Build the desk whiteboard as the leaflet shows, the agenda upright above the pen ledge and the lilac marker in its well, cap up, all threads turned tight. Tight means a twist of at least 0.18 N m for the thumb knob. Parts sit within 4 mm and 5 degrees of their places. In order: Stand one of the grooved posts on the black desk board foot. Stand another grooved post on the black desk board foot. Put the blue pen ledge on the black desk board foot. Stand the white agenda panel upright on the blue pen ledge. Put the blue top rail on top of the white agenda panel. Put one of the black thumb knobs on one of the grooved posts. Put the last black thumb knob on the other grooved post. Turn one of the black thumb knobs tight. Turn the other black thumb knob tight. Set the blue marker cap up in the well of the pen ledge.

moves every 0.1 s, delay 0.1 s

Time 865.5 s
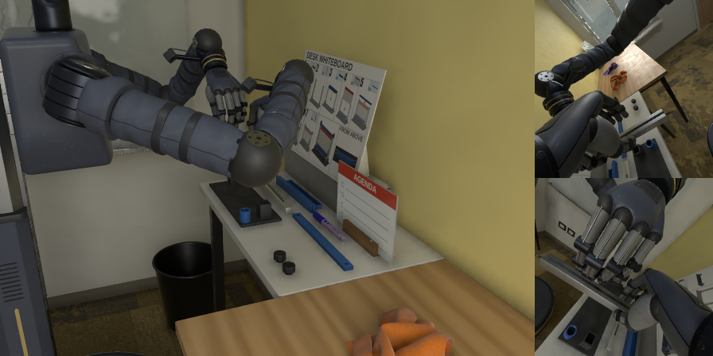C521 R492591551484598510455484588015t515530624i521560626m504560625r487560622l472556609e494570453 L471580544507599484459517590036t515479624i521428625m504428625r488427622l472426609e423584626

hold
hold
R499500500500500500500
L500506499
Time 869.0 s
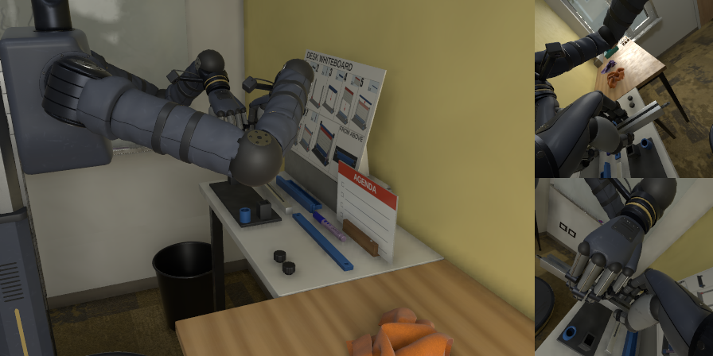C521 R492591551484598511455483588015t515531624i522560626m504560625r488559622l473556609e494569453 L472592542507598484460518590016t515470624i521440625m504440625r487438621l472442609e419584630

Lt502481494i500511496m500506498e501467519
Le501467516
Lt502479493i499512496r501502499l499500500e500466514
Lt502478492m501507497e500475509
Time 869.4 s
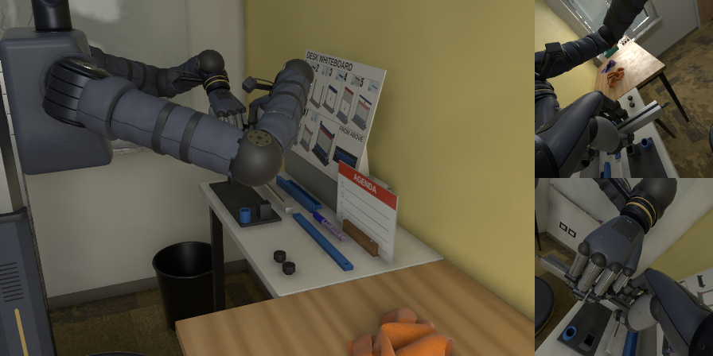C521 R492591551484598510455483588015t515531624i522560626m504560625r488559622l473556609e494570453 L472592542507598484460518590015t515470624i521440625m504440625r487438621l472442609e419573635

Lt502477492i499513495
hold
Lt502476491i499515494m500508496
Lt502474490
Rt500524492i498484494m500495498l499500500
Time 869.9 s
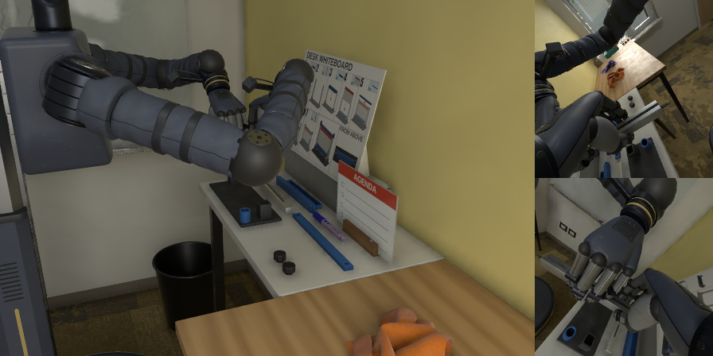C521 R492591551484598510455483588015t515531624i521560626m504560625r488560622l473556609e494570453 L472592542507598483459518590015t515469624i521440625m504440625r488438621l472441609e419566638

Rt500511497i499493498m500498499r500498499 Lt502473490i499516494m500509497r500503499l499501500
Rt500499500i501500500m500501500r500501500l500501500
Rt500499500i501502500m500502500r500502500l501502500
Rt500498500i500503500m500503500r500503500l501504500
Rt500497500i500503500m500504500r500504500l500504500
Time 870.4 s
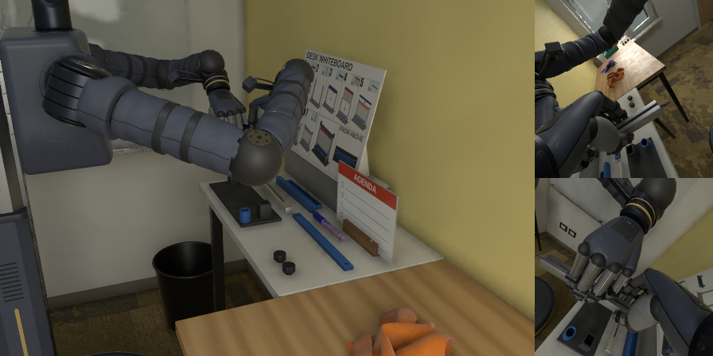C521 R492591551484598510455483588020t515528624i522563626m504563626r488562622l473559609e494570453 L472592542507598483460518590014t515470624i520440625m503440626r488438621l472442609e419567638

Rt500492500i500510499m500509500r500509500l500514500 Lm501509496l501501500
Ri500510499m500509500r500509500l499512500
Ri499507500r500508500l500509500
Ri499502500l500506500
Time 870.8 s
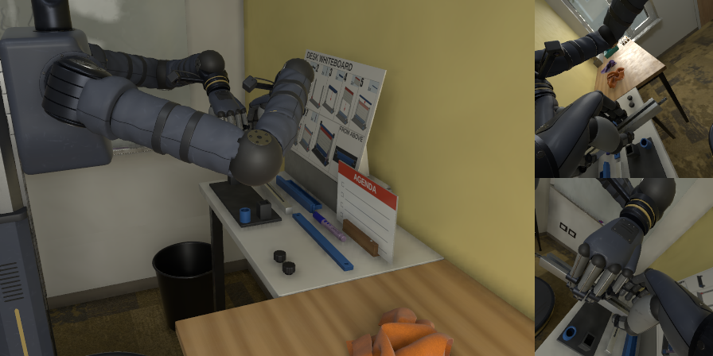C521 R492590551484598510455483588036t515521625i522573625m504572626r488571622l473571609e494569453 L472592542507598483459518590014t516470624i520440625m504440626r488439621l472443609e419567638

hold
Ri500499500l500502500
hold
R500498499
R501495499
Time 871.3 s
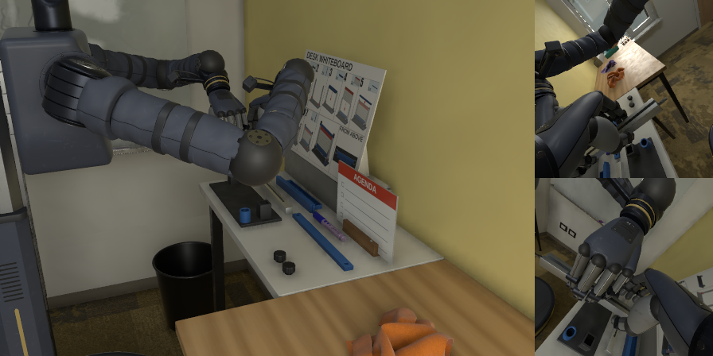C521 R492591551484598510455483588038t515520624i521573626m504573626r488574622l473575609e494569453 L472592542507598483459518589014t516470624i520440625m504440626r488439621l473443609e419567638

R502485498
R504474497e504485500
R508473493501505499500
R512479487502512498500
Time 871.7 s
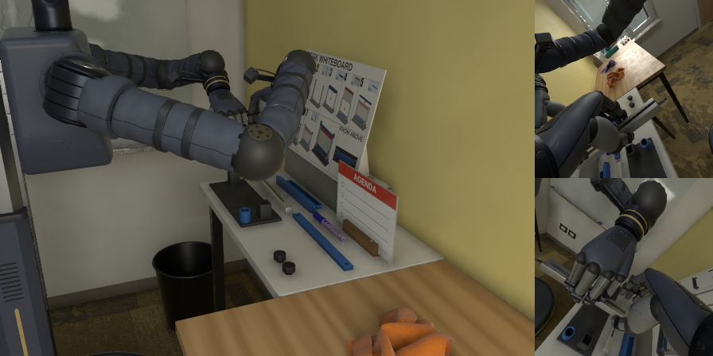C521 R493583550485598511456483588038t515520624i521573626m504573626r488574622l473575609e495564452 L472592542507598483459518589014t516470624i520440625m504440626r488439621l473443609e419567638

R514487483503515498500 L501499500498498500500
R515494483503517498500 L504498500495496502500
R515498484503517498500 L507497502491493503500t501473489i500517493m501509495r500501500
R514499484503517498500 L509497504488491505500
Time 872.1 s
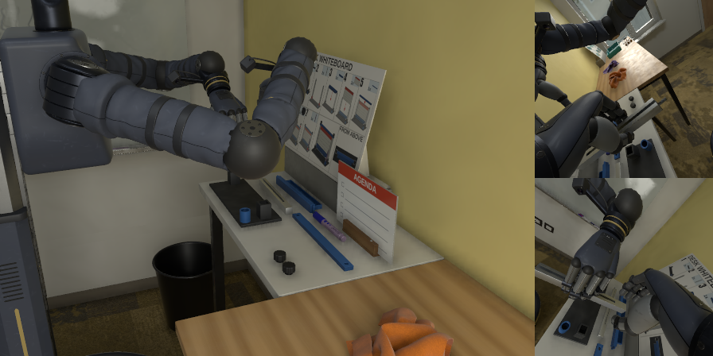C521 R499578544490598517474481595038t515520624i521573626m504573626r488574622l473575609e493563443 L473592542506598480456521588014t516470624i520440625m504440626r488439621l473443609e418568638

R513502484503518498500 L510497504486490506500
R513504484503518498500 L511496504486489505500
R512506484503517498500 L510497503486489505500
R510509484503517498500 L510498503485489506500e488511503
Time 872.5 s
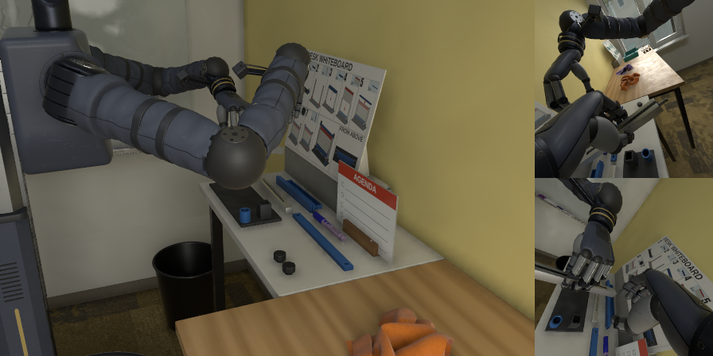C521 R507579536500597524503476597038t515520624i521573626m504573626r488574622l473575609e485562428 L478590543503591459440534572014t516470624i521441625m505440625r488439621l473443609e412575640

R509512484503517498500 L510498504485489506500
R509514484503517498500 L510498504486489505500
R508516483502518498500 L509498503486490505500
R507518483502518498500 L509498503486490506500
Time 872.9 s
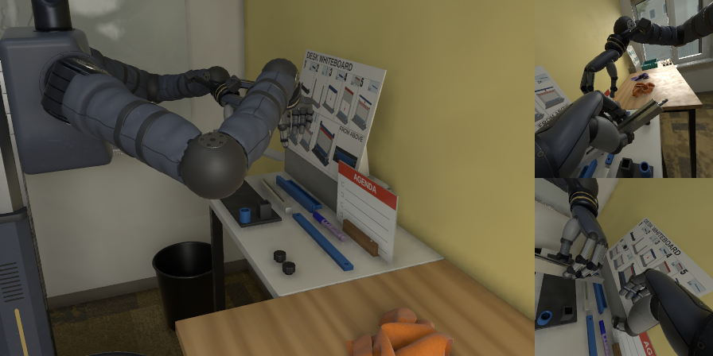C521 R511583530508596527525472593038t515520624i521573626m504573626r488574622l473575609e480562420 L482589544503581442428542555014t516470624i521441625m505440625r488439621l473443609e408578640

R506520484503517497500 L509498503486489506500
R506522485503517497500 L508498502486489505500
R505523484503517498500 L507499502486489505500
R505524484503517498500 L507500502486489506500
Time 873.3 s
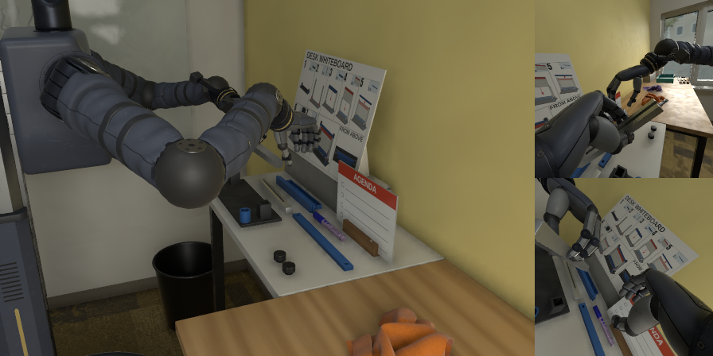C521 R514592523519594527547467582038t515520624i521573626m504573626r488574622l473575609e473562413 L486588544507567426417545533014t516470624i521441625m505440625r488439621l473443609e404584639

R505524484503518498500 L507500502486489506500
R505525485503518498500 L506500502485489505500
R505525485503518497500e493509497 L505500502485490505500
R505524485503517497500 L505500501486490506500
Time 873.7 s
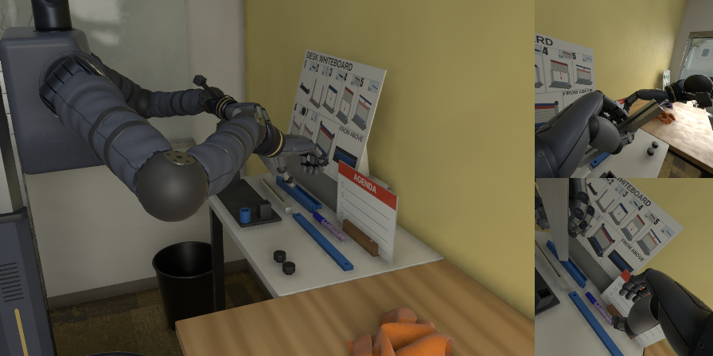C521 R517603516528593526566462565038t515520624i521573626m504573626r488574622l473575609e468565409 L490587545516550415409542508014t516470624i521441625m505440625r488439621l473443609e400590637

R505520487502515498500 L505500500486489506500
R503515490501511499500 L504501500486489506500
R502508494501507499500 L504502500486489506500
R500503498 L503501500486489505500
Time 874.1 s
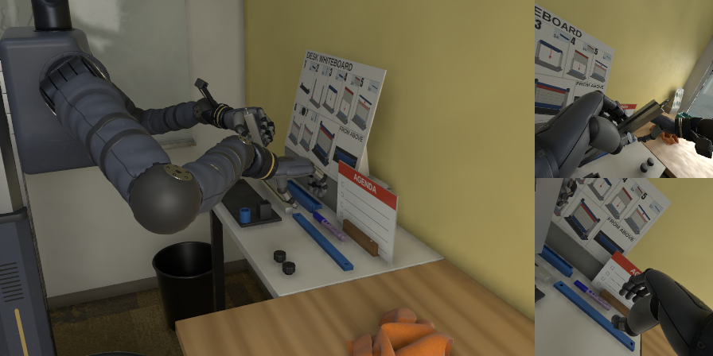C521 R519612510536591522577458547038t515520624i521573626m504573626r488574622l473575609e465570409 L492587545526533409407532485014t516470624i521441625m505440625r488439621l473443609e394604628

L503501500486489505500
L503502500486489506500
L503502500485489506500
L502501499485490506500
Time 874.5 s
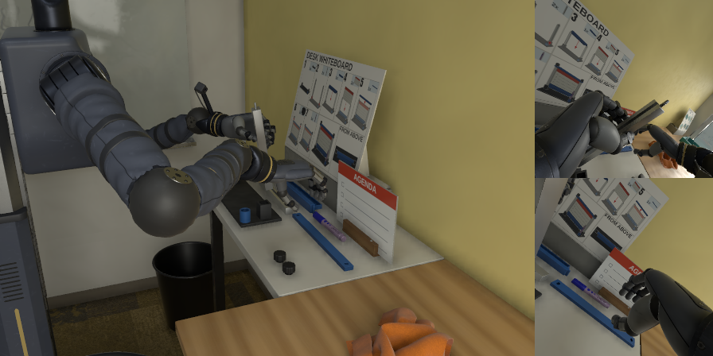C521 R519613510537590521578457545038t515520624i521573626m504573626r488574622l473575609e465570409 L494587545539516409409519464014t515470624i521441625m505440625r488439621l473443609e387618610

L502502499487490505500
L502504499489491504500
L502505499492494503500
L501504500
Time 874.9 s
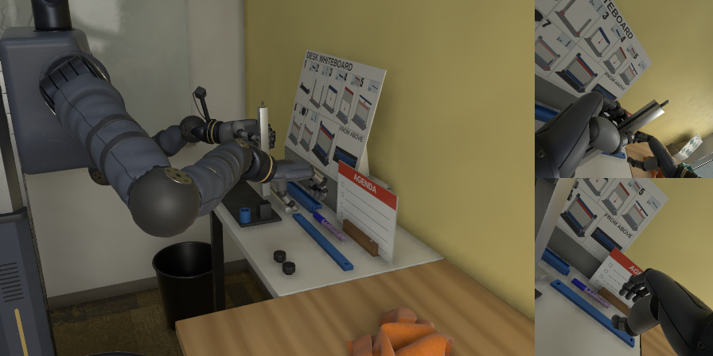C521 R519613509537590521578457545038t515520624i521573626m504573626r488574622l473575609e465570409 L496588545552501414414503448014t515470624i521441625m505440625r488439621l473443609e381627590

hold
hold
R500500500
hold
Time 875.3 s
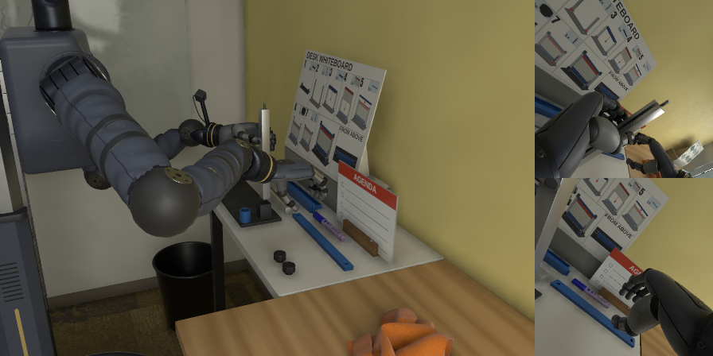C521 R519613509537590521578457545038t515520624i521573626m504573626r488574622l473575609e465570409 L496589545553499415415500447014t515470624i521441625m505440625r488439621l473443609e380627587

hold
L499501500502501501500
L499502501503503501500
L499502501503503501500
hold
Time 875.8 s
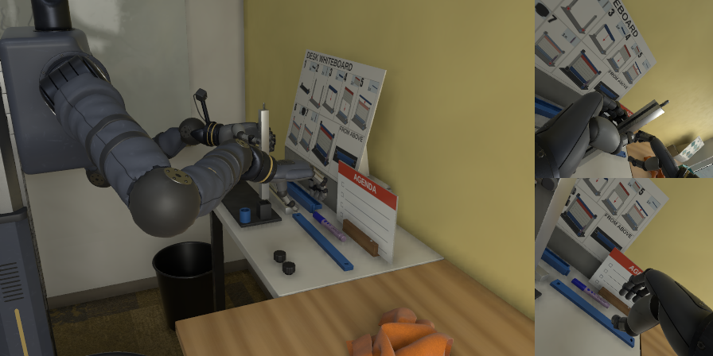C521 R519613509537590521578457545038t515520624i521573626m504573626r488574622l473575609e465570409 L496590545551502414414501449014t515470624i521441625m505440625r488439621l473443609e381627590

hold
L500503499
L500506500
L500505501
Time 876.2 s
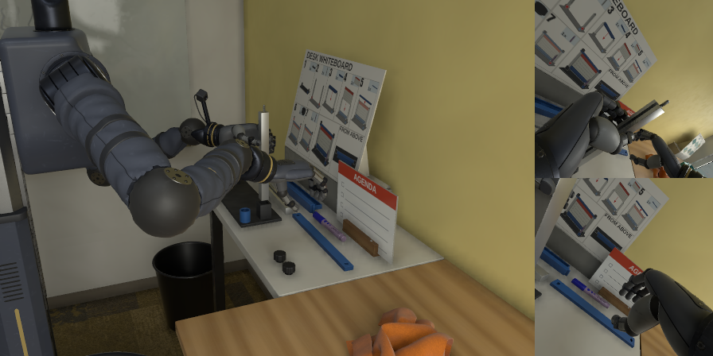C521 R519613509537590521578457545038t515520624i521573626m504573626r488574622l473575609e465570409 L496591545551503414414501449014t515470624i521441625m505440625r488439621l473443609e380626591

L499502501499500499500
L499503500
L500506500
L500507500
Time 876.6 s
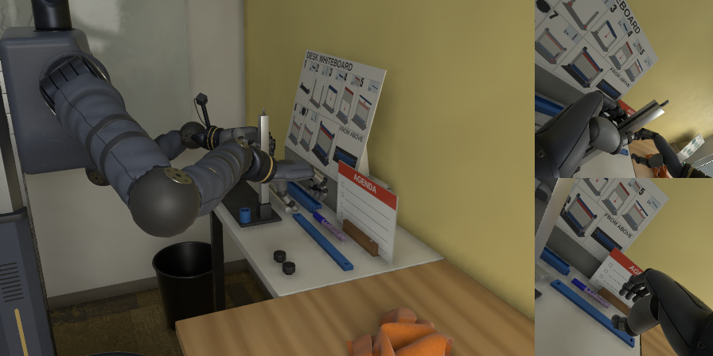C521 R519613510537590521578457545038t515520624i521573626m504573626r488574622l473575609e465570409 L496593545551502414414501449014t515470624i521441625m505440625r488439621l473443609e380626592

L500507500
L500506500
L499504499
L499502499
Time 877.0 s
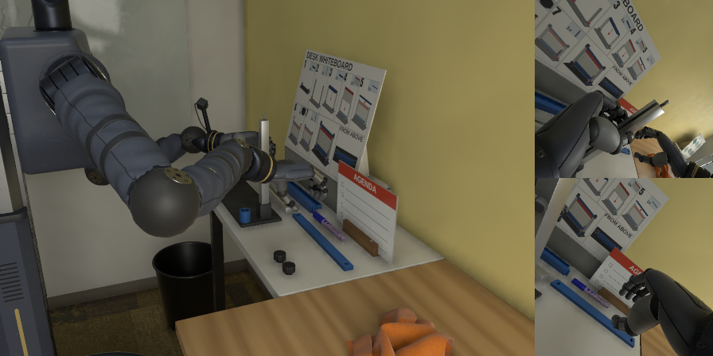C521 R519613510537590521578457545038t515520624i521573626m504573626r488574622l473575609e465570409 L496596545551502414414501449014t515470624i521441625m505440625r488439621l473443609e379626592

hold
hold
L500506500
L500513500
L500516500t500473490i499516494r500502500
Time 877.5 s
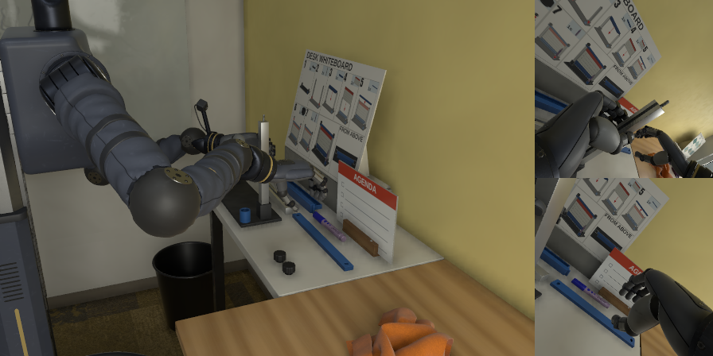C521 R519613510537590521578457545038t515520624i521573626m504573626r488574622l473575609e465570409 L496597545551502414414501449014t515470624i521441625m505440625r488439621l473443609e378626593

L500514501499501500500
L500509500
L500502500500500500500
hold
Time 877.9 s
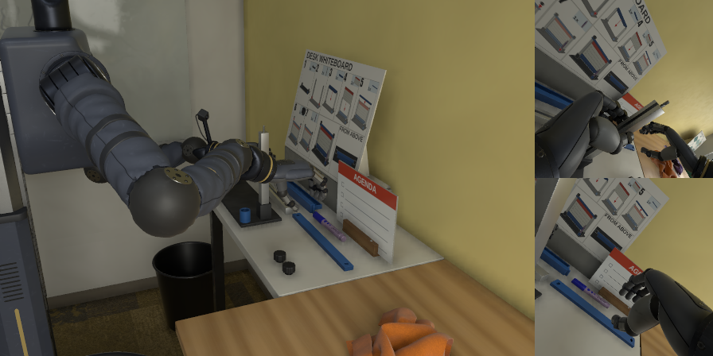C521 R519613510537590521578457545038t515520624i521573626m504573626r488574622l473575609e465570409 L496603545550502413413501450014t515470624i521441625m505440625r488439621l473443609e377626596

hold
R500490506t500503500i500498500m500499500r500495499l500496500 Lt500486496i500508497m500504498
R500479512t501512498i500493499m500497499 Lt500499500i500501500m500501500r500501500
R500467519500501500500t500504500i500498500m500499500r500497500 Lt500501500i500498500m500499500r500498500l500498500
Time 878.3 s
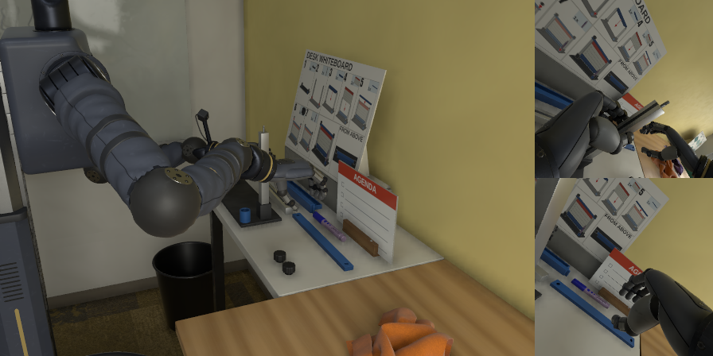C521 R519611510537590521578457545037t515521624i521572626m504573626r488573622l473574609e466571410 L496603545550502413413501450015t515470624i521441625m505440625r488439622l473443609e377626595

R501459524t501512497i500493498m500496499 L498500502t500502500i500497500m500497500r500497500l500497500
R500456526499501500500t499497501i500501500m500498500 L494500509t500503500i500496500m500496500r500495500l500495500
R499456527499502500500 L490500518t500507500i500492500m500492500r500492500l500492500
R498458531500502500500i500503501e531502541 L486500527504500501500t500505500i500492500m500492500r500493500l500490501
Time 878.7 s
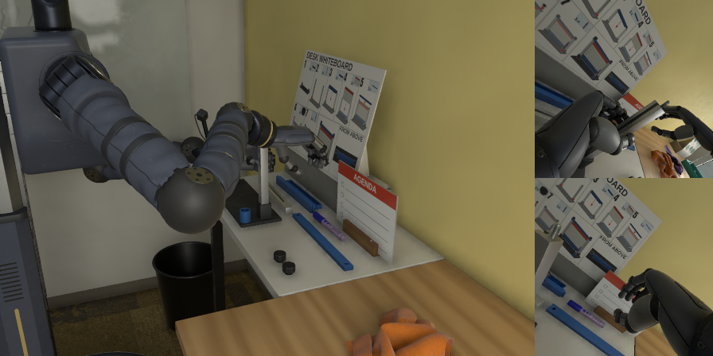C521 R519592521537591520579458544024t515529624i521567625m504569625r488570622l473572609e478574423 L494603548550502413413501450023t515474625i521436626m505436625r487435622l473439609e374625599

R496461535500502500500e532500547 L483500533509499501500l500490500
R491470540500502500500t500499500e530502556 L482500534513498502500t500500499r500498500
R487480544500503500500e526503562 L483501532516498503500t500499500m499500500
R484492546500503500500e518506563 L485501531518498503500
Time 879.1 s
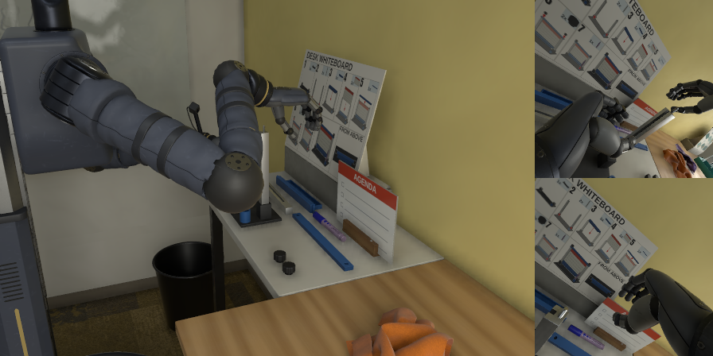C521 R516577538538591519581458541029t515525625i521569625m504569625r488570622l473572609e490575447 L487604562552517416415506448033t515478624i521429626m505429625r487429622l473428609e366620612

R481504547500503500500e511507560 L485502531518498503500
R480514545500504499500e504509556 L485502531518499503500
R480521543500504499500e499511550 L485501531518499503500
R481528540500503500500 L485501531518498502500
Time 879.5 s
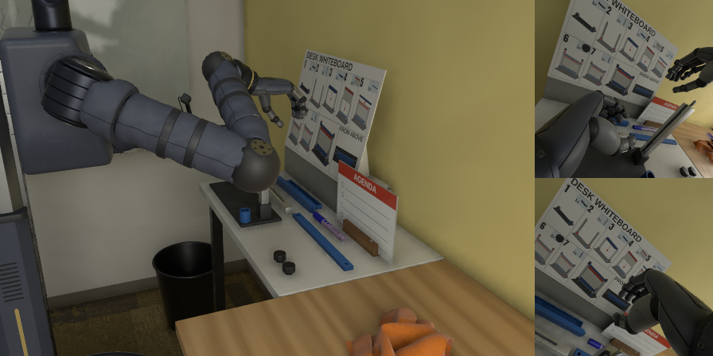C521 R509579555539591517582458537029t515525624i521569625m504569625r488570622l473572609e493577467 L481606574552538424415515449033t515477625i521429626m504430625r487429622l473427609e361613621

R483533536500502500500 L485502530518498502500
R487538530500502500500 L485502530518498503500
R490543524501502500500 L484503529518498503500e484474521
R494547517501502500500e487519509 L485503529518498503500
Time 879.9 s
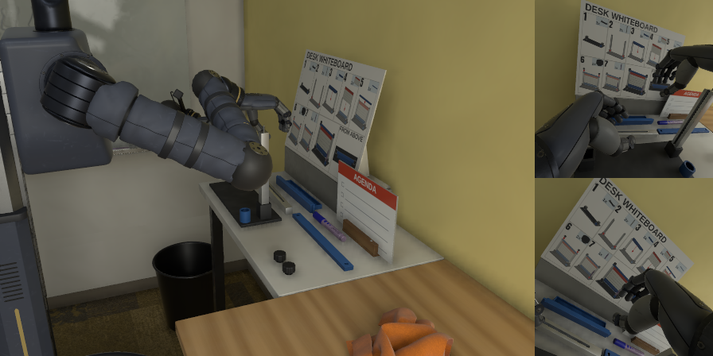C521 R502593571539591515584458534029t515525624i521569625m504569625r488570622l473572609e489585483 L474607589553560439416525452033t515477625i521429626m504430625r487429622l473427609e354604631

R497549512e488518504 L485502529518498503500
R499551509500501500500e488519500 L485502530518498503500
R500550506500501500500e487518500 L485503530518498503500
R500540504e489514499 L485503530518498503500
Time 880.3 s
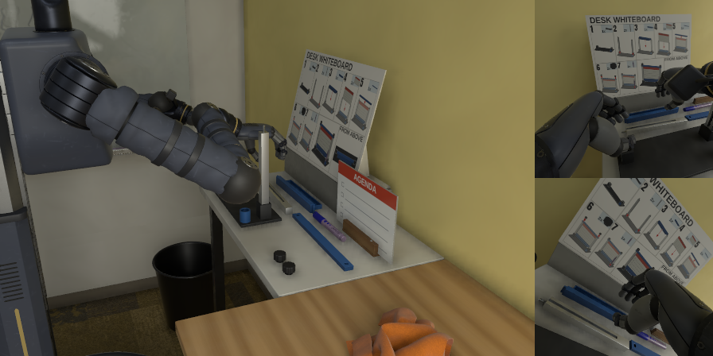C521 R500615578540591514585458532029t515525624i521569625m504569625r488570622l473572609e483593486 L467609603551576460416534458033t515477625i521429626m504430625r487429622l473427609e347592639

R500528503e492510500 L486503529518498503500
R500514502e496505501 L486503528518498503500
R500504500e499501501 L485504529518498503500
R500500500500501500500 L485504530518498503500
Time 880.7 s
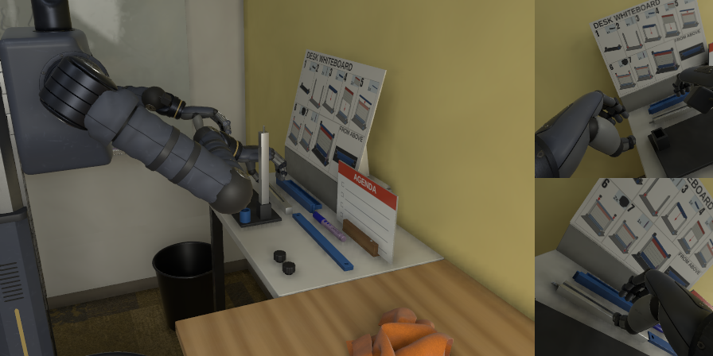C521 R500628579540590514585457531029t515525624i521569625m504569625r488570622l473572609e480598486 L461611617548586484416541465033t515477625i521429626m504430625r487429622l473427609e340581642

L486504528517498503500
L488504523514498502500
L492503516511498502500
L496501508
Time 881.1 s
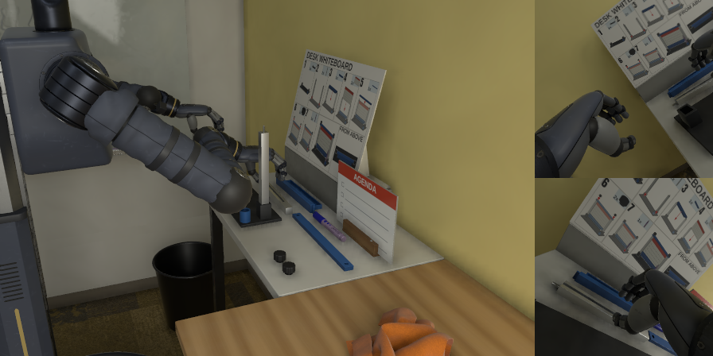C521 R500628579540590514585457531029t515525624i521569625m504569625r488570622l473572609e480598486 L454613630545589507415545474033t515477625i521429626m504430625r487429622l473427609e335573643

hold
hold
L500500500
R500501500500500501500
R502506500498500507500
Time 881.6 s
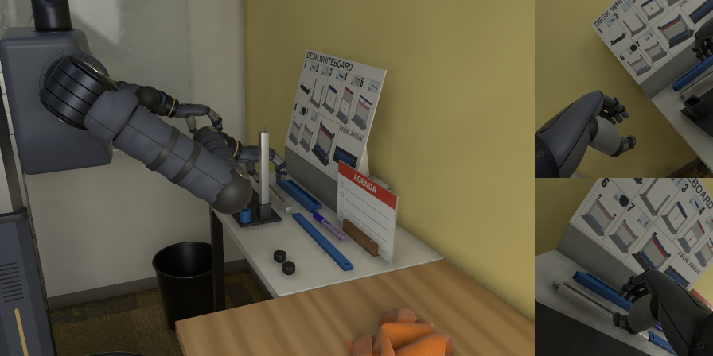C521 R500628579540591514585457531029t515525624i521569625m504569625r488570622l473572609e480598486 L453613632544589512414545475033t515477625i521429626m504430625r487429622l473427609e334572643

R504512501496500512500
R505515502496500513500 L500500500
R506517501496500512500
R505516501498500508500
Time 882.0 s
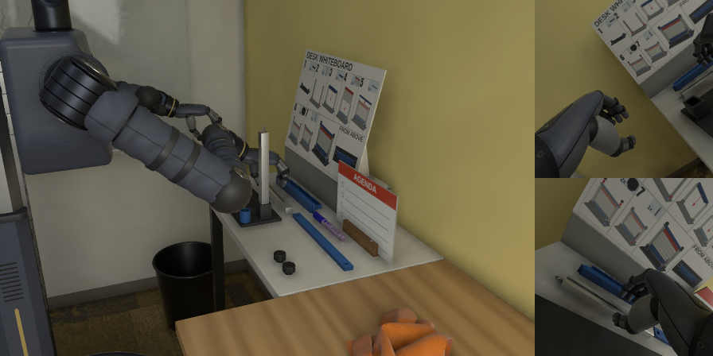C521 R501633580527596509590472532029t515525624i521569625m504569625r488570622l473571609e479598487 L453613632544589512414545475033t515477625i521429626m504430625r487429622l473427609e334572643

R503514501
R501508500500500501500
hold
hold
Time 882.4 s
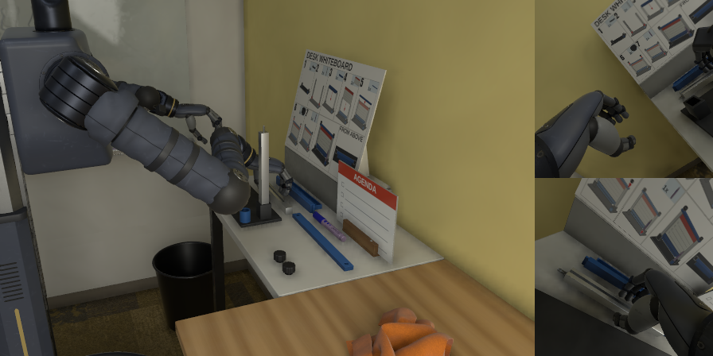C521 R502638580519598507592479533028t515525624i521569625m504569625r488570622l473572609e479599487 L453613632544589512414545475033t515477625i521429626m504430625r487429622l473427609e334572643

hold
Rt500504500i500495500m500496500r500494500l500495500
hold
Rt500504500i500495500m500496500r500494500l500495500
R501501500t500504500i500495500m500496500r500494500l500495500
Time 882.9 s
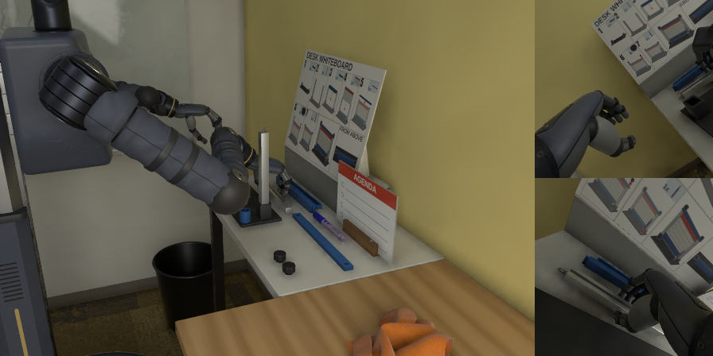C521 R502638580519598507592480533021t515529624i521565625m504566625r488565622l473567610e479599487 L453613632544589512414545475033t515477625i521429626m504430625r487429622l473427609e334572643

Ri500495500m500496500r500500499l500494500
Rt500499500i500499500m500496500r500501499l500494500
Rt500501500i500498500m499500500r500499499
Rt501509498i500495498m500499499r500499500
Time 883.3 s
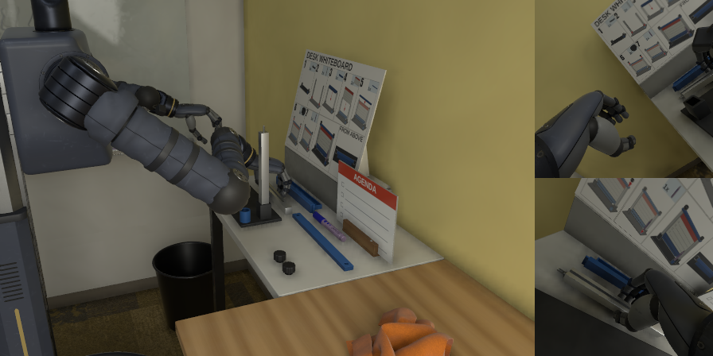C521 R503638580519598507592480533018t515529625i521562626m504563625r488563621l473559610e479599487 L453613632544589512414545475033t515477625i521429626m504430625r487429622l473427609e334572643

Rt502516495i499491497m500497498l500499500
Rt502521493i499489496m500495498r500498499
R500498500m500495498r500497499e503496500
R500493500i500488496
R501485500
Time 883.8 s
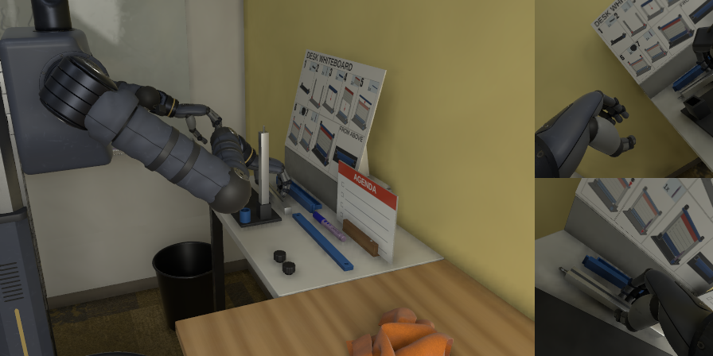C521 R503638580519598507592480533015t515531624i521561625m504562625r487562621l473559610e479598487 L453613632544589512414545475033t515477625i521429626m504430625r487429622l473427609e334572643

R500476500
R500478500
R500489500
R500497500
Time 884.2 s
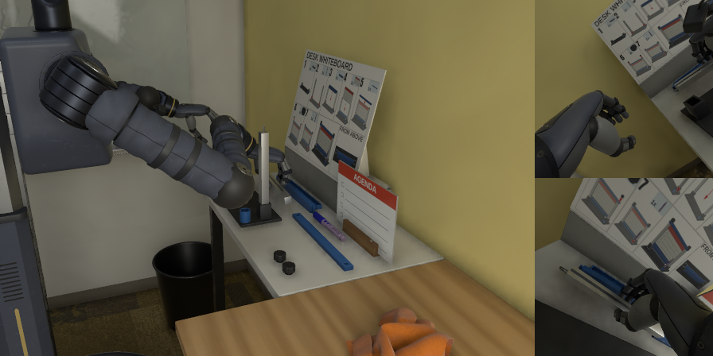C521 R503630580519598507592479533015t515532624i522561625m504562625r487562621l472559610e481596488 L453613632544589512414545475033t515477625i521429626m504430625r487429622l473427609e334572643

hold
hold
R496494501503499501500
R492488503508499503500
R487483504512499505500
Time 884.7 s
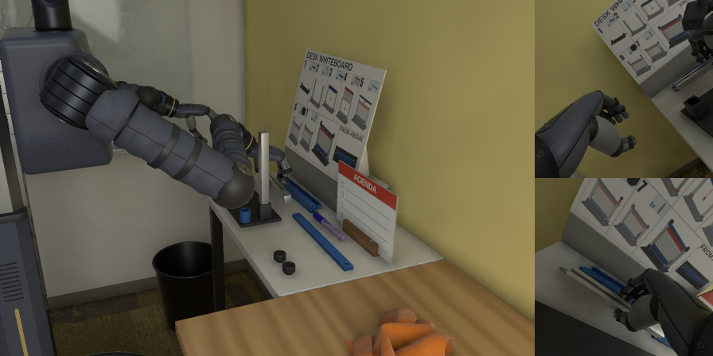C521 R502629580519598509592479533015t515532624i522561625m504562625r487562621l472559610e481596487 L453613632544589512414545475033t515477625i521429626m504430625r487429622l473427609e334572643

R483479505515498507500e500504488
R482477505517498507500e499504487
R483477505517498507500
R482478506517498508500
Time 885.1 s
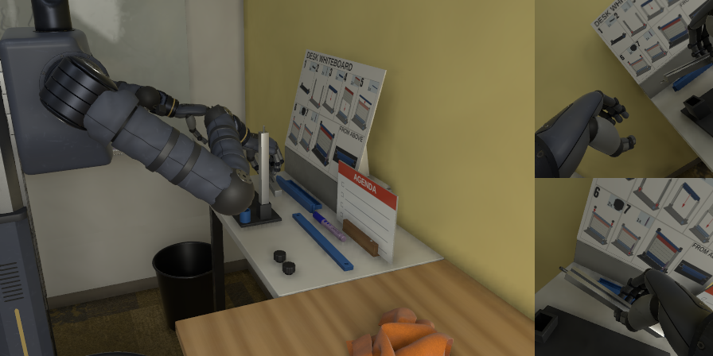C521 R495620583509595530593481531015t515532624i522561625m504562625r487562621l473559610e481598482 L453613632544589512414545475033t515477625i521429626m504430625r487429622l473427609e334572643

R482478506517498508500
R483478506517498507500t500518494
R483479506516498507500
R484481506516498507500e493509493
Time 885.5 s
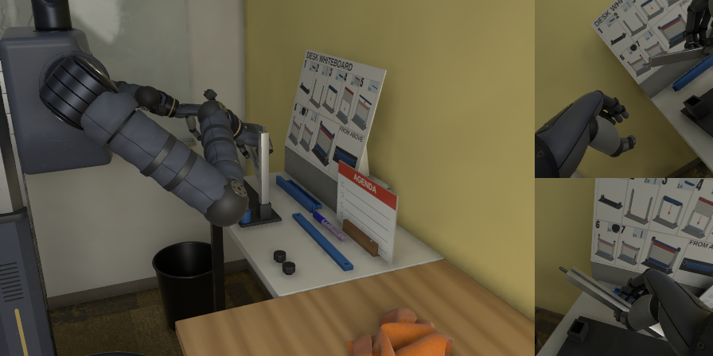C521 R487610587497584554594484529015t515532624i522561625m504562625r487562621l473559610e478602478 L453613632544589512414545475033t515477625i521429626m504430625r487429622l473427609e334572643

R485482507517499507500e492509493
R486484507517499508500
R487486506517498508500
R488488506517498507500
